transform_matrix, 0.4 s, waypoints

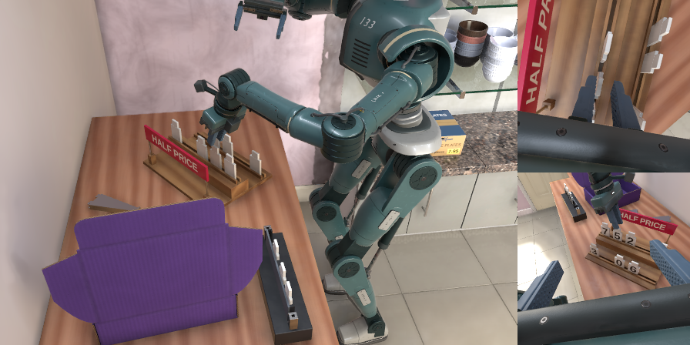R 377 -118 327, 32 85 -43, 95 -29 14, 110. L 526 137 143, 23 -32 -92, -81 -59 0, 20. Base. Camera 578 1291 925, -11 -78 -61, -99 14 0
right matrix: 0.003 0.947 0.322 0.377 0.449 -0.289 0.846 -0.118 0.894 0.142 -0.426 0.327; gripper: 0.110
left matrix: 0.537 -0.810 0.234 0.526 -0.744 -0.586 -0.321 0.137 0.397 -0.002 -0.918 0.143; gripper: 0.020
base: 0.000 0.000 0.000

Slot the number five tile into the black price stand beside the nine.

left matrix: 0.533 -0.813 0.235 0.528 -0.746 -0.582 -0.322 0.138 0.399 -0.004 -0.917 0.108
